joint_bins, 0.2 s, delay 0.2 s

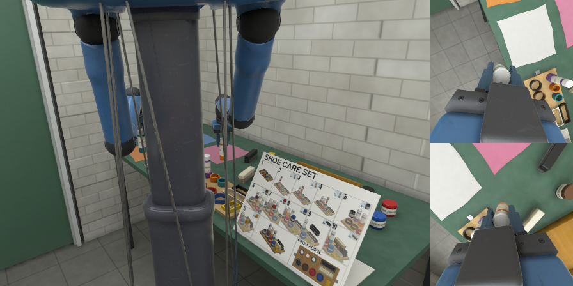R joints -10 27 67 0 -78 1, 644 -114 158, 26 4 -97, 17 -99 0, 33. L joints 5 6 108 0 -88 0, 557 259 238, 44 4 -90, 9 -100 0, 35. Torso joints 837. Base. Camera -823 -110 680, 94 2 -33, 1 -100 -3

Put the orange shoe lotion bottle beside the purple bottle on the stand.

122 107 158 129 119 124 0 128 128 127 128 128 128 0 128 128 128 128
